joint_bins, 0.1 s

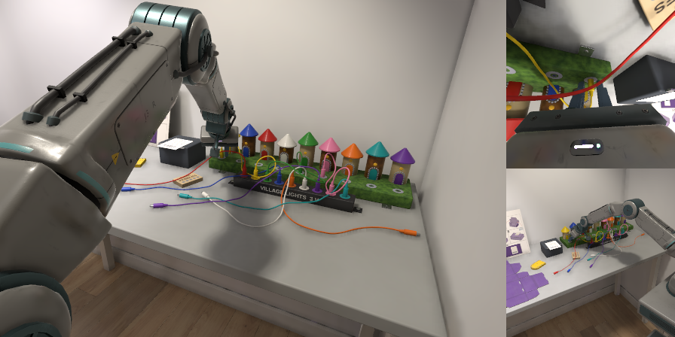R joints -1 58 8 64 3 19 -14, 857 93 907, 62 16 -77, -25 97 0, 22. Torso joints 510. Base. Camera -2 -196 1228, 90 19 -38, 22 -98 3

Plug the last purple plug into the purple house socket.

130 120 129 139 128 125 127 50 128 128 128 128
